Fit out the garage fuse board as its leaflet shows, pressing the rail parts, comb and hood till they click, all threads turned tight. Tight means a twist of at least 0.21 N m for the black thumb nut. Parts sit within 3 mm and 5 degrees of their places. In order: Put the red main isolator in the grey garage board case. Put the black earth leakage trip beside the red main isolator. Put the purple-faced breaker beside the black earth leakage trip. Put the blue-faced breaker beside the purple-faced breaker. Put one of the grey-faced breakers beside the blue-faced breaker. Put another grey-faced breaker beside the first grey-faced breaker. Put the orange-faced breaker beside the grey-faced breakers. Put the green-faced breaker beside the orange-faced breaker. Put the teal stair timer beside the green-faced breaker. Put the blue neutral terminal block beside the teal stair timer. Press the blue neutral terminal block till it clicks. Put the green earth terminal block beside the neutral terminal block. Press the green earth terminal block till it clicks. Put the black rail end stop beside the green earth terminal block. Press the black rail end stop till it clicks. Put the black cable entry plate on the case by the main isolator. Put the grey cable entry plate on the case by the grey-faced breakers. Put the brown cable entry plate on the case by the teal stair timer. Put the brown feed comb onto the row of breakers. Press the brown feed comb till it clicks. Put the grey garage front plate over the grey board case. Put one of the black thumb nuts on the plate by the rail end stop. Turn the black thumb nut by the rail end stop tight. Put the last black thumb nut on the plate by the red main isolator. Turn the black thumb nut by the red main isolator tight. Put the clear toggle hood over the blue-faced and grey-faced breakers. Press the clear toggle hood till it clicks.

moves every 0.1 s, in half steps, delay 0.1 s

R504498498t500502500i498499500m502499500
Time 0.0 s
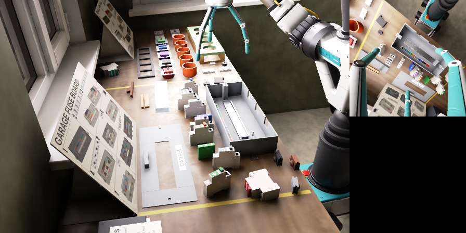C534 R528601495500600500520500402175t500404700i583548700m417548700e554549578

Rt500508500i492496501m508495501
Rt500526506i478487506m522487506
Rt500533506i477487505m523487505
Rt500533504i480488503m520489503
Rt500533501i487493500m513493500
Rt500533498i490494498m510494498
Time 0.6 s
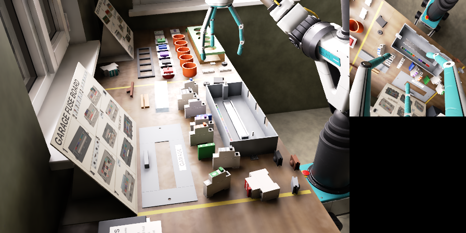C534 R528601495500600500520500402109t500445706i555532705m445532705e554549578

Rt500532496i491495498m509495498
Rt500532493i491495497m509495497
Rt500531491i491495497m509495497
Rt500530488i492495497m508495497
Rt500528486
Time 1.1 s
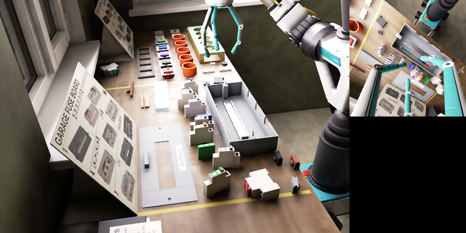C534 R528601495500600500520500402049t500500696i540523701m460523701e554549578

Rt500527484
Rt500524483
Rt500515487
Rt500507493
hold
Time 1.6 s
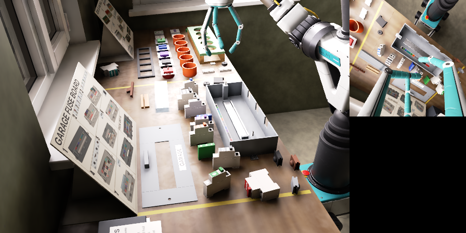C534 R528601495500600500520500402069t500537673i537521699m463521699e554549578

R505496496
hold
hold
hold
hold
B499504499
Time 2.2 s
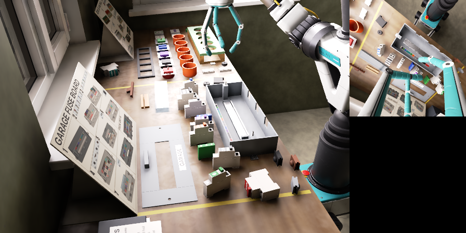C534 R529601495500600500520500402070t500539671i537521699m463521699e554549578

B495515496
B491529492
B487542488
B485552486
B484557484
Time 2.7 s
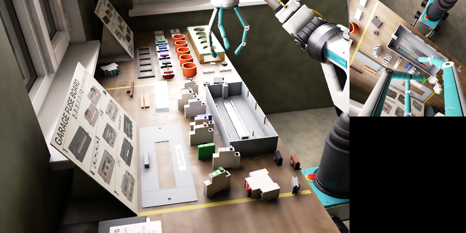C534 R534601489500600499518499402070t500539671i537521699m463521699e561548569

B483556484
R500498504 B484551485
R501498511 B487543487
B490531490
B494518495
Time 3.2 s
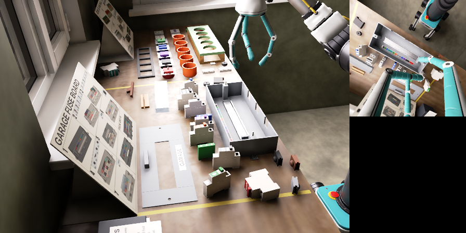C534 R548600467500600500512500401070t500539671i537521699m463521699e579548548

hold
hold
hold
hold
hold
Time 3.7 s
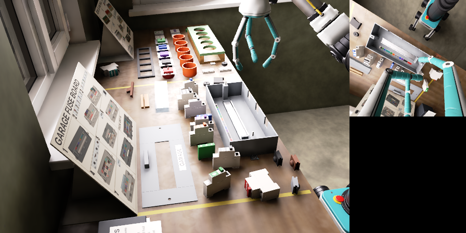C534 R549601466500600500511499401070t500539671i537521699m463521699e582549547

hold
hold
hold
hold
hold
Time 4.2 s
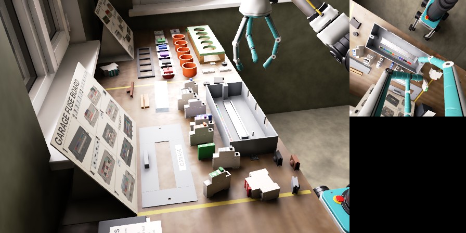C534 R549601465500600500511500401070t500539671i537521699m463521699e582549545

R502502490501484502500
R502508481499466503500
R500516469500440504500
R501522460500420504500
R500524453501408506500
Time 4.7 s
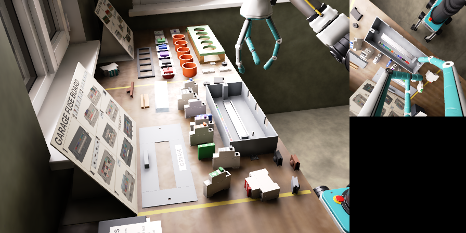C534 R549603462499600500535500406070t500539671i537521699m463521699e578551543

R499524452501404506500
R501524451502404508500e469522473
R501526451503404507500e471522472
R501526451503404507500e470524470
R499526452505404506500e469528473
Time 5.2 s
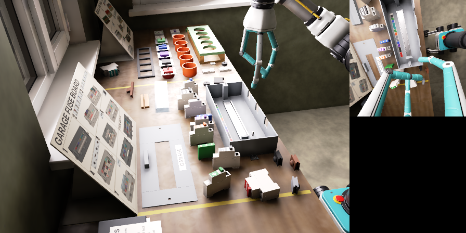C534 R548609451494600499589504455070t500539671i537521699m463521699e571556536

R499526452506404508500
R501524451506404508500
R501524451506402508500
R499526452507402510500
R500526453509404509500
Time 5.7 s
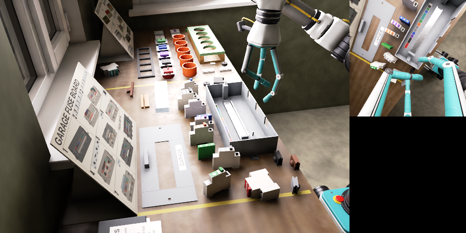C534 R548614441491600498597510521070t500539671i537521699m463521699e566560529

R502526453509404509500e478524464
R501526451511404508500e479524466
R499524452511404510500e483520464
R499526452511404510500
R499526452512404512500
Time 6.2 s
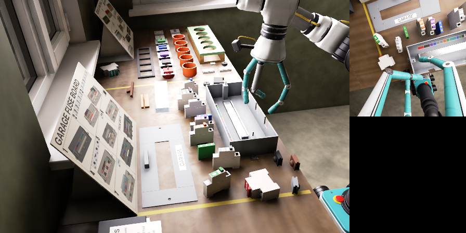C534 R547620431486599496556511582070t500539671i537521699m463521699e562565520

R500526453514404511500
R502524453514406511500
R501526451516406510500
R499526452516406510500
R499526452517404512500e491518462
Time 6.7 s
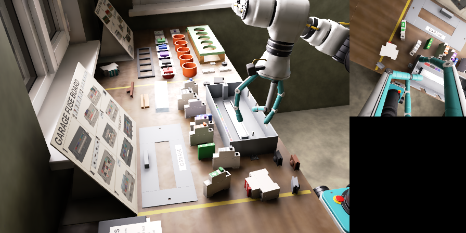C534 R546627420482598495486502599070t500539671i537521699m463521699e558570511

R500526453519404511500
R500526453519406513500
R501526451521406512500
R499526452521406512500
R499526452521406512500
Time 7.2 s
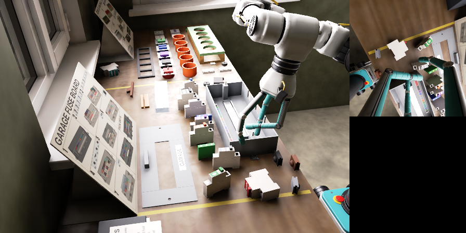C534 R545633409477597494419484557070t500539671i537521699m463521699e557574500

R500528453521408512500
R501528455521410512500
R501532460520422510500
R501536466518436509500
R502536477512456506500
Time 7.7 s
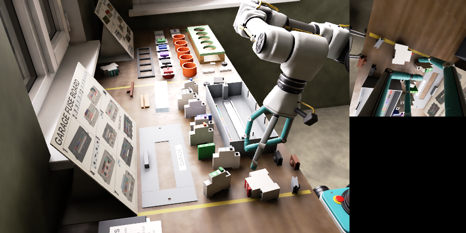C534 R544640399473596493404472492070t500539671i537521699m463521699e556578492

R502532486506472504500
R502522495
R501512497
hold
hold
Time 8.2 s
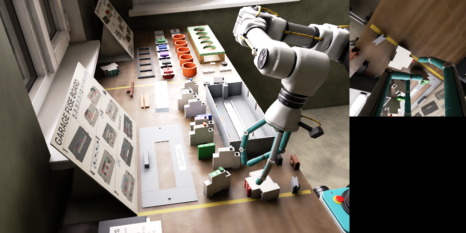C534 R544646397472596492408471475070t500539671i537521699m463521699e555581491

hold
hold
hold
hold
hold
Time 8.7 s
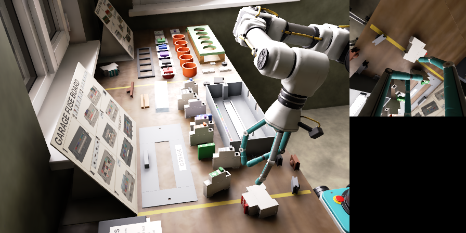C534 R544646397472596492408471475070t500539671i537521699m463521699e555581491

hold
R497500484503498492500
R489500468506498484500
R479504448508498472500
R474506437511498463500
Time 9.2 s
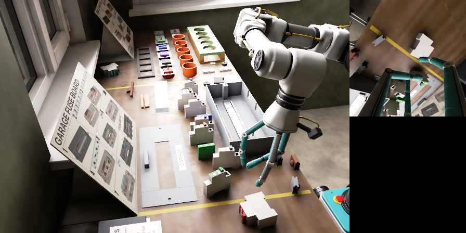C534 R543646395476597493407475474070t500539671i537521699m463521699e555582488

R476510441510498466500
R482514453508498474500
R491516473504500485500
R496514487
hold
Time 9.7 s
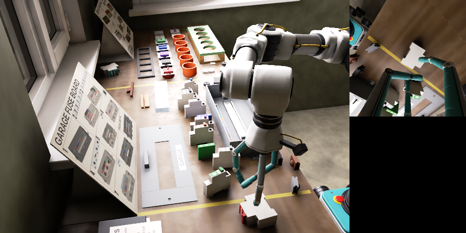C534 R540649384499600500404499472070t500539671i537521699m463521699e559589471

R501504497
hold
hold
hold
R497494490
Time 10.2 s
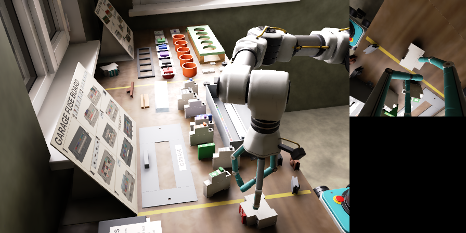C534 R540651383500600500404500472070t500539671i537521699m463521699e559590470

R493492477
R491492467500502500500
R490496465
R491500473
R496504482
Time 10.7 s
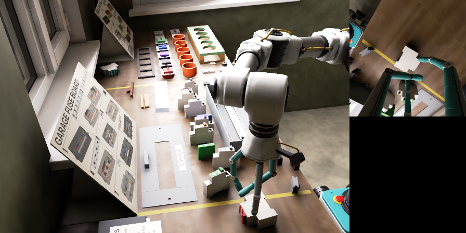C534 R538650378500600500404500473070t500539671i537521699m463521699e562590464

R500504491
hold
R502500499
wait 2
R502508499500502500500
R502520499
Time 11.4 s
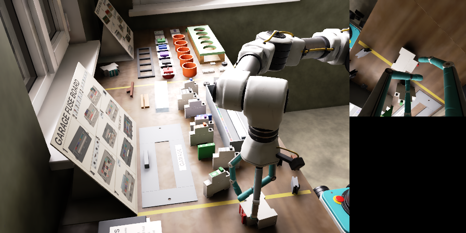C534 R537651376500600500404500473070t500539671i537521699m463521699e563590461

R502534499
R502540499
R503536501
R502528499
hold
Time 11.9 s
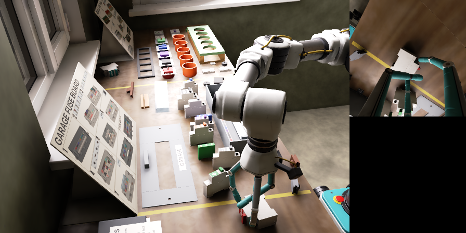C534 R537658376500600500404500474070t500539671i537521699m463521699e562594461

hold
hold
hold
Ri492496500m508496500
R503498501
Ri492496500m508496500
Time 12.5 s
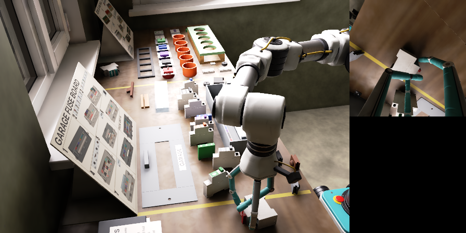C534 R537660376500600500404500474064t500539671i533519700m467519700e562595461

Ri493496500m507496500
Ri493495500m507495500
Ri493495500m507495500
Ri492496500m508496500
Ri491498499
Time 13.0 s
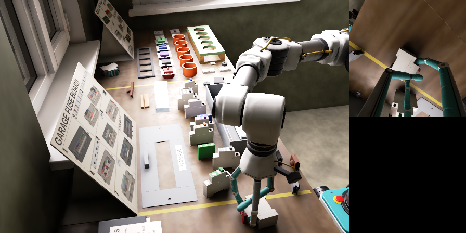C534 R537660376500600500404500474053t500539671i527513700m473513700e562595462

Rm508499499
hold
Ri492499499
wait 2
R504484500
R508466503
R515446504
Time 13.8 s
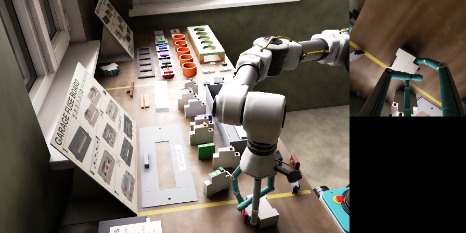C534 R537658376500600500404500474053t500539671i527513701m473513701e562594462

R520438506
R528438507
R532444507
R529456506
R522468505
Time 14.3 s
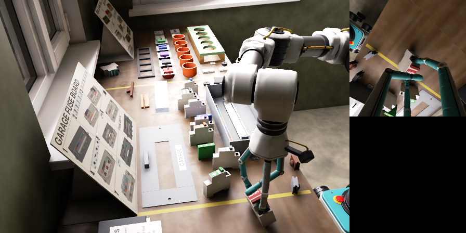C534 R543646377500600500404500474053t500539671i527513701m473513701e563587463

R513480505
R508488503
hold
hold
hold
